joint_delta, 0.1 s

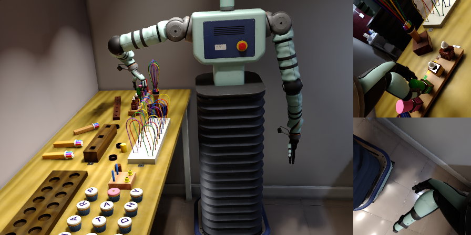R joints -10 13 -1 44 34 -50 17, 56 -335 555, -67 24 -70, 64 -27 -72, 81, tips 13 -10 103, 18 89 104, 3 90 105. L joints 1 79 -22 90 131 -90 -85, 281 490 922, 7 18 -98, 29 94 19, 19, tips 13 -23 104, 20 -55 105, 5 -56 104. Torso joints 372. Base. Camera -1832 150 1588, 93 6 -37, 4 -100 -6

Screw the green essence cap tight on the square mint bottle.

Rt500500500i500500500m500500500 L559480460499488363375485t501488497i499507498m500505498 B500500500
